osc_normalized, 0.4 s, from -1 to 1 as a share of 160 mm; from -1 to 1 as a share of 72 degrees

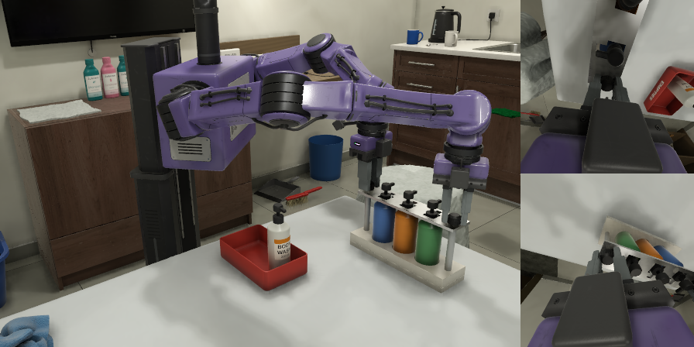R 655 -292 159, 0 0 -100, -99 16 0, 24. L 483 -142 159, 0 0 -100, -62 -79 0, 24. Base. Camera 495 -1215 594, -24 90 -36, 97 24 -3

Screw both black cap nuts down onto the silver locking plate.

[0.000, -0.003, -0.001, 0.000, 0.001, -0.655, 1.00, -0.002, -0.002, -0.001, -0.001, -0.001, -0.650, 0.99, 0.000, 0.000, 0.000]
